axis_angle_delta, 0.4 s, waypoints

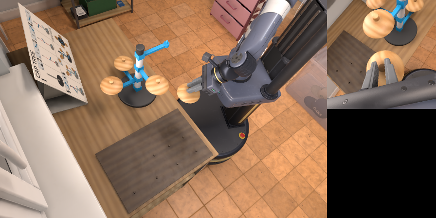R 396 177 257, 57 -18 -80, -29 -96 0, 16. Base. Camera 707 644 1005, -21 -45 -87, -97 20 13

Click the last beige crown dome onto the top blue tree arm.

position: 2.7 -12.6 9.7; rotation: -0.03 0.02 -1.00 13.9; gripper: 0.8
base: 0.0 0.0 0.0
